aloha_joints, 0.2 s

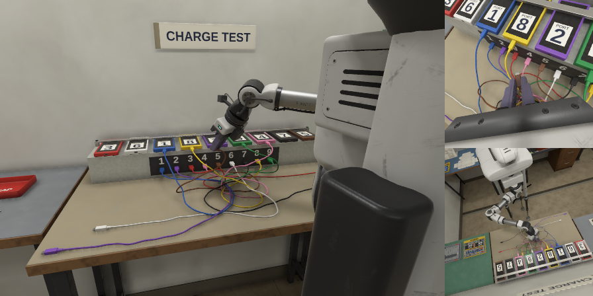R joints 68 94 -82 117 -96 62 23, 781 -8 141, 51 28 -81, 48 -88 0, 11. Torso joints 594. Base. Camera 54 271 410, 87 -36 -33, -38 -92 0
[1.188, 1.643, -1.431, 2.038, -1.676, 1.080, 0.406, 0.10, 0.594, 0.000, 0.000, 0.000]

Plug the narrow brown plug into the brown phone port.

[1.327, 1.636, -1.423, 2.036, -1.661, 1.092, 0.372, 0.00, 0.594, 0.000, 0.000, 0.000]
